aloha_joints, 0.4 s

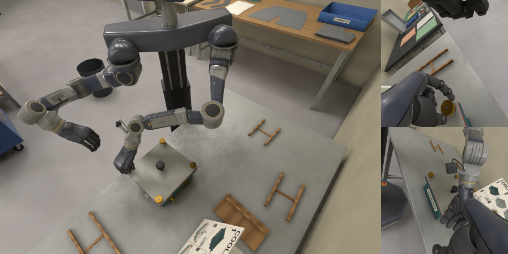R joints 107 70 -69 95 109 -109 -80, 267 -435 242, 0 -1 -100, 26 97 -1, 40, tips 15 19 124, 21 74 126, 4 74 125, -13 75 122, -28 76 109. L joints -29 71 -85 65 43 -61 52, 359 -310 128, 0 0 -100, -63 77 0, 5, tips -2 -31 124, 31 -59 126, 7 -44 69, -10 -42 62, -21 -41 56. Torso joints 674. Base. Camera 855 -88 916, -64 10 -76, 22 97 -5
[-0.514, 1.247, -1.483, 1.134, 0.745, -1.063, 0.905, 0.06, -0.002, -0.031, 0.124, 0.031, -0.059, 0.126, 0.007, -0.044, 0.069, -0.010, -0.042, 0.062, -0.021, -0.041, 0.056, 1.862, 1.221, -1.204, 1.660, 1.911, -1.907, -1.394, 0.41, 0.015, 0.019, 0.124, 0.021, 0.074, 0.126, 0.004, 0.074, 0.125, -0.013, 0.075, 0.122, -0.028, 0.076, 0.109, 0.674, 0.000, 0.000, 0.000]

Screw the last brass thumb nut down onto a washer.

[-0.514, 1.247, -1.484, 1.134, 0.745, -1.063, 0.905, 0.20, 0.012, -0.022, 0.125, 0.017, -0.069, 0.126, 0.007, -0.044, 0.070, -0.010, -0.041, 0.061, -0.021, -0.041, 0.057, 1.863, 1.221, -1.204, 1.661, 1.911, -1.907, -1.394, 0.41, 0.015, 0.019, 0.124, 0.021, 0.074, 0.126, 0.004, 0.073, 0.125, -0.013, 0.075, 0.122, -0.028, 0.077, 0.109, 0.674, 0.000, 0.000, 0.000]
